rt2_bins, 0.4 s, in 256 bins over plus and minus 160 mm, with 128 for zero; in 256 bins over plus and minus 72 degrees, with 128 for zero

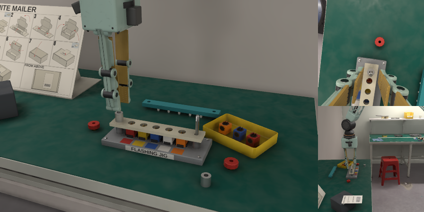R 737 -304 111, 0 0 -100, 100 0 0, 37. Camera 109 -652 416, 84 33 -42, 36 -93 -1

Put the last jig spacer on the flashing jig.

0 104 73 147 128 128 128 201
